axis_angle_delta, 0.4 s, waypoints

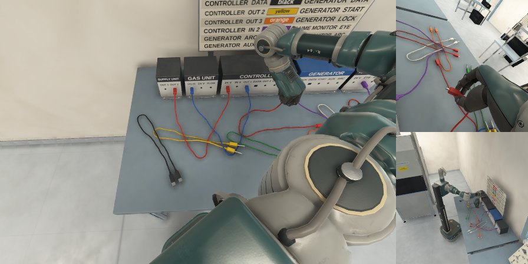R 251 -549 933, -4 -13 -99, -100 -6 4, 7, tips 14 33 124, 24 57 126, 6 54 125, -10 42 56, -22 41 51. Base. Head -37 60. Camera 104 -47 1442, 39 -30 -87, -61 -79 0

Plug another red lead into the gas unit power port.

position: 9.5 10.9 0.0; rotation: 0.00 0.02 1.00 25.4; gripper: 0.0; thumb: 0.2 1.7 -0.6; index: -0.2 -1.0 -0.4; middle: -0.1 -0.7 -0.4; ring: 0.0 0.0 0.0; little: 0.1 -0.1 0.0
base: 0.0 0.0 0.0
head: 0.1 0.0
